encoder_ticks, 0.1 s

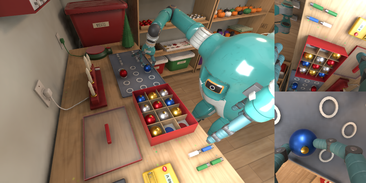R joints 139 113 -108 138 88 -83 95, 386 -371 56, 20 -15 -97, 70 -68 24, 94, tips 0 -61 146, 12 -3 137, -12 105 127. L joints 39 132 12 118 -36 77 57, 370 252 221, 9 -24 -97, 95 33 1, 126, tips 0 75 145, 12 -74 147, -12 -74 147. Torso joints 384. Base. Camera 655 364 534, -20 -70 -69, -95 30 -4
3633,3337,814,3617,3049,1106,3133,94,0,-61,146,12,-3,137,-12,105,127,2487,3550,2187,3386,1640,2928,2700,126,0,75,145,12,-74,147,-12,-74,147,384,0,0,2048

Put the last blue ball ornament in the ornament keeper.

3643,3340,829,3612,3067,1088,3126,80,0,-54,147,12,-10,133,-12,104,127,2488,3550,2186,3386,1640,2928,2700,126,0,75,145,12,-74,147,-12,-74,147,384,0,0,2048
